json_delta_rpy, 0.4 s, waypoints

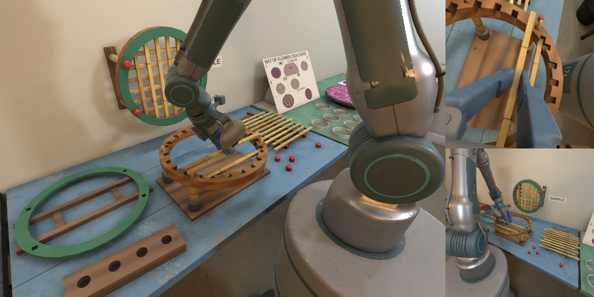R 382 110 150, 3 -51 -86, -99 -12 4, 12. Base. Camera -91 427 516, 71 -45 -54, -53 -85 0

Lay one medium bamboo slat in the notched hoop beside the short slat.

{"arm": {"position": {"x": -1.2, "y": 0.7, "z": -10.9}, "rotation": {"roll": 0.3, "pitch": -0.1, "yaw": 0.0}, "grip": 0.00}, "base": {"forward": 0.4, "left": 0.0, "turn_left": 0.0}}
